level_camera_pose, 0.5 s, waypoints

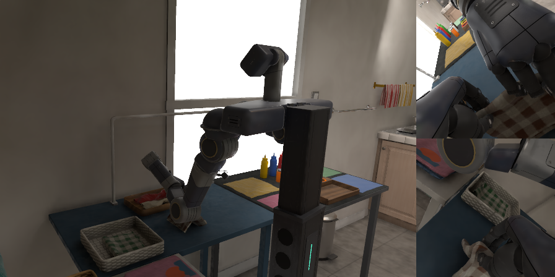R -45 611 1338, -9 99 -6, -80 -11 -60, 0, tips 16 44 122, 21 59 125, 4 58 125, -13 54 122, -28 55 109. L -120 612 1431, 3 100 3, -80 5 -60, 1, tips 16 -44 121, 21 -59 125, 4 -60 124, -12 -56 122, -28 -57 109. Base. Camera 706, 1 22 98, 100 -4 0
R489653584491599494420489440000t500500500i500500500m500500500r500500500l500500500 L470653608503600503420505440001t500500500i500500500m500500500r500500500l500500500 B500500500

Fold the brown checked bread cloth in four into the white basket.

R488645584490599492421487441000t501512496i499489496m500495498r500499500 L469645607503600502420504440000t500491496i499508497m500502499
